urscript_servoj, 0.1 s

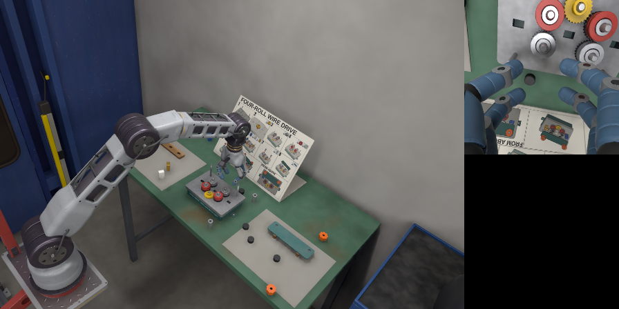R joints 13 42 68 0 71 -115, 957 -148 125, 0 0 -100, -21 98 0, 39, tips 19 -27 147, 18 28 147, -18 28 146, -18 -28 146. Torso joints 378. Base. Camera 125 -819 1156, 59 48 -65, 69 -72 9
servoj([0.2194, 0.7311, 1.1810, -0.0001, 1.2326, -2.0025])
rq_move(177)
set_thumb([0.019, -0.027, 0.147])
set_index([0.018, 0.028, 0.147])
set_middle([-0.018, 0.028, 0.146])
set_ring([-0.018, -0.028, 0.146])
set_torso([0.378])
set_base([0.000, 0.000, 0.0000])

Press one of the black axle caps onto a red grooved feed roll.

servoj([0.2171, 0.8415, 0.9578, 0.0046, 1.3429, -1.8885])
set_middle([-0.018, 0.027, 0.146])
set_ring([-0.018, -0.027, 0.146])
